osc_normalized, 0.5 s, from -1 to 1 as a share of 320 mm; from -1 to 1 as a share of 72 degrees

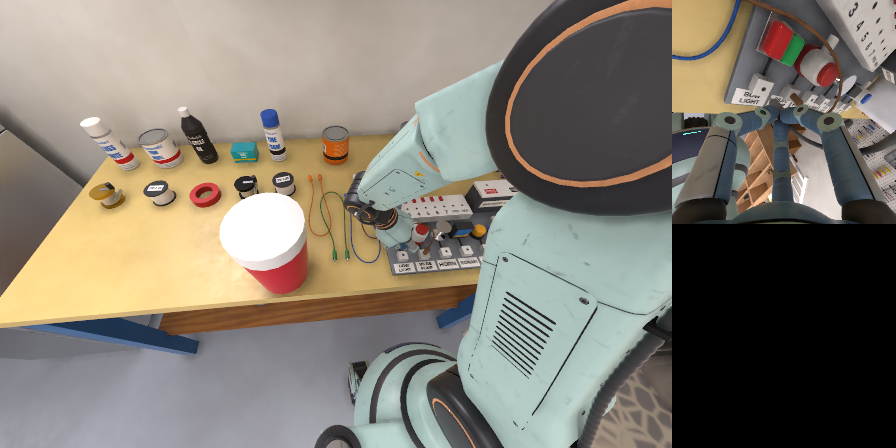R 335 -21 100, 0 -56 -83, 0 -83 56, 5, tips 0 -16 147, 7 0 142, -8 0 143. Base. Head -5 55. Camera 41 204 639, 57 -5 -82, -9 -100 0

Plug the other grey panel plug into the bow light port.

[0.005, 0.011, -0.050, 0.000, 0.000, 0.000, 0.94, 0.000, 0.000, 0.000, 0.000, 0.000, 0.000, 0.000, 0.000, 0.000, 0.000, 0.000, 0.000, 0.000, 0.000]
